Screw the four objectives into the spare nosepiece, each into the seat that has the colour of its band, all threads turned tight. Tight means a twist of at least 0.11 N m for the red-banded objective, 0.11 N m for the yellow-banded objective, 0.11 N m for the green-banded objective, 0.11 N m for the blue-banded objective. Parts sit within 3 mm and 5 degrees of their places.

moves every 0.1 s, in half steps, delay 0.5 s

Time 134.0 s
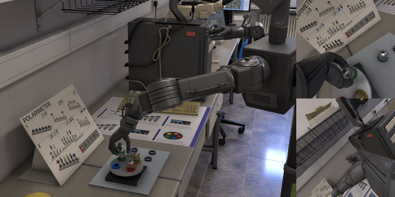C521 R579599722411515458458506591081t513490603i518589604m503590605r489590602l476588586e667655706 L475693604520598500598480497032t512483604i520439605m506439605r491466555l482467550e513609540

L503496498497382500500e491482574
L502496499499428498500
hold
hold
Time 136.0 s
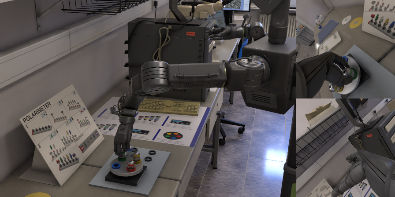C521 R579599722411515458458506591081t513490603i518589604m503590605r489590602l476588586e667655706 L474693604509598517544481588020t513476604i520445605m505444605r491466554l482467548e507602563

L503498500503646500500r500500498l500500498
L503498500503644500500e519512458
L503498500503638500500
L503498500503630500500r500499498l500499499
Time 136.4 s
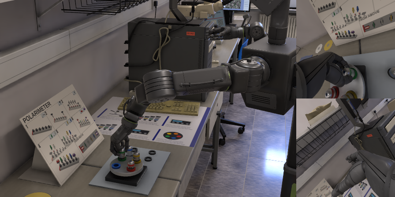C521 R579599722411516458458506591081t513490603i518589604m503590605r489590602l476588586e667655707 L474693604519598503596481522019t513476604i520444605m504444605r492466551l482467546e510605548

L502498499503626500500
L502498499500628500500e495532516
L503498500500634500500
L503498500500642497500
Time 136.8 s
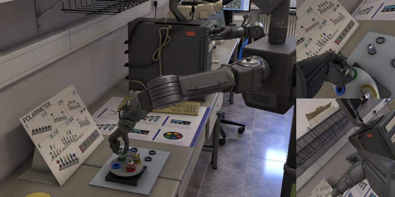C521 R579599722411515458458506591081t513490603i518589604m503590605r489590602l476588586e667655706 L475693604516598488579480442019t513476604i520445605m504444605r492466549l482467544e514606538

L504498499502646496500
L504498499502648496500t500472488r500499499l500499499e476524578
L503498498500648497500
L505498496499650498500e479502591
